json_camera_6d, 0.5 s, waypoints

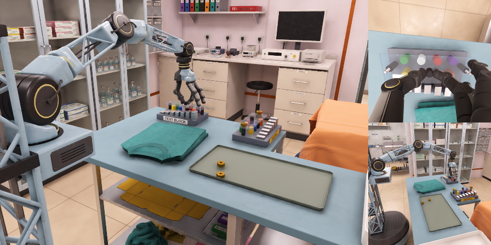R 9 -124 1630, 4 95 32, 87 12 -47, 12, tips 0 -19 176, 30 94 176, 0 16 178, -30 95 176. Base. Camera 537, 0 -94 -34
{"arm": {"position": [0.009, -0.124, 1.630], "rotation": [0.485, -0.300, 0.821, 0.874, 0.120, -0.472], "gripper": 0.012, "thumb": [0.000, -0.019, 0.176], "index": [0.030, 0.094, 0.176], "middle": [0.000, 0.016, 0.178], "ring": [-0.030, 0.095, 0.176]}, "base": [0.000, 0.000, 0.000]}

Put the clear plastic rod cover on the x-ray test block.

{"arm": {"position": [0.008, -0.123, 1.630], "rotation": [0.485, -0.301, 0.821, 0.874, 0.120, -0.472], "gripper": 0.015, "thumb": [0.000, -0.021, 0.176], "index": [0.030, 0.095, 0.176], "middle": [0.000, 0.018, 0.178], "ring": [-0.030, 0.096, 0.176]}, "base": [0.000, 0.000, 0.000]}
